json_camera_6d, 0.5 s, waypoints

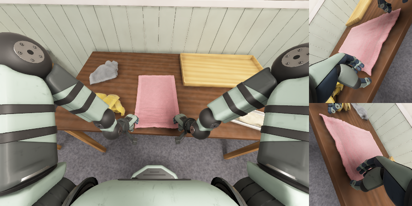R 125 124 620, 0 55 84, -34 -79 51, 29, tips 13 18 104, 18 60 105, 3 60 105, -11 61 102. L -109 125 617, 1 55 84, -35 78 -51, 32, tips 13 -17 105, 18 -62 105, 3 -62 105, -10 -62 102. Base. Head 0 55. Camera 622, 0 -57 -82
{"right": {"position": [0.125, 0.124, 0.620], "rotation": [-0.940, 0.285, -0.187, -0.341, -0.788, 0.512], "gripper": 0.029, "thumb": [0.013, 0.018, 0.104], "index": [0.018, 0.060, 0.105], "middle": [0.003, 0.060, 0.105], "ring": [-0.011, 0.061, 0.102]}, "left": {"position": [-0.109, 0.125, 0.617], "rotation": [0.936, 0.290, -0.199, -0.352, 0.784, -0.511], "gripper": 0.032, "thumb": [0.013, -0.017, 0.105], "index": [0.018, -0.062, 0.105], "middle": [0.003, -0.062, 0.105], "ring": [-0.010, -0.062, 0.102]}, "base": [0.000, 0.000, 0.000], "head": [0.001, 0.961]}

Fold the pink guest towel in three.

{"right": {"position": [0.119, 0.117, 0.638], "rotation": [-0.996, 0.072, -0.046, -0.086, -0.840, 0.536], "gripper": 0.030, "thumb": [0.013, 0.018, 0.105], "index": [0.018, 0.061, 0.106], "middle": [0.003, 0.060, 0.105], "ring": [-0.011, 0.061, 0.102]}, "left": {"position": [-0.094, 0.119, 0.636], "rotation": [0.996, 0.066, -0.057, -0.087, 0.836, -0.542], "gripper": 0.032, "thumb": [0.013, -0.017, 0.105], "index": [0.018, -0.062, 0.105], "middle": [0.003, -0.062, 0.105], "ring": [-0.010, -0.062, 0.102]}, "base": [0.000, 0.000, 0.000], "head": [0.000, 0.961]}
